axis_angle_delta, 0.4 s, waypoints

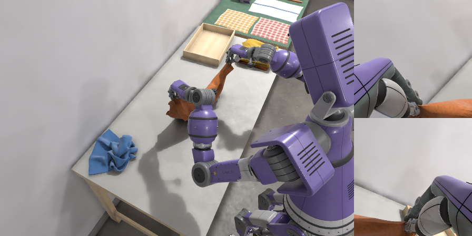R 622 -192 265, 40 4 -91, 91 8 41, 0, tips 17 41 125, 22 53 127, 5 52 124, -13 47 122. L 590 175 265, 41 3 -91, -91 -5 -41, 0, tips 12 -41 125, 22 -51 126, 4 -52 125, -13 -47 122. Base. Camera -52 651 1091, 50 -37 -78, -60 -80 0

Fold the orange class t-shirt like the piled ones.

right position: 3.6 -1.6 2.3; rotation: 0.09 -1.00 0.00 4.0; thumb: 0.6 4.5 -2.8; index: -0.4 -3.0 -1.6; middle: 0.0 -1.1 -0.6; ring: 0.0 0.0 0.0
left position: 3.3 0.2 2.3; rotation: -0.02 -0.97 0.23 4.0; thumb: 1.0 -4.5 -2.8; index: -0.5 2.9 -1.6; middle: 0.1 1.4 -0.7; ring: 0.0 -0.1 0.0
base: 0.0 0.0 0.0
